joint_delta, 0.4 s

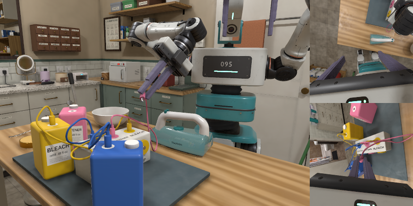R joints 119 23 -104 90 74 -97 14, 595 -196 1112, 53 -44 -73, -53 50 -69, 15. L joints 144 15 -96 68 138 -115 62, 366 72 1297, 0 0 -100, 0 -100 0, 128. Torso joints 344. Base. Camera 1211 70 1224, -91 -35 -21, -36 93 1

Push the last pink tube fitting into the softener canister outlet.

R556602460566539456248485 L500499500499500499500500 B500500500
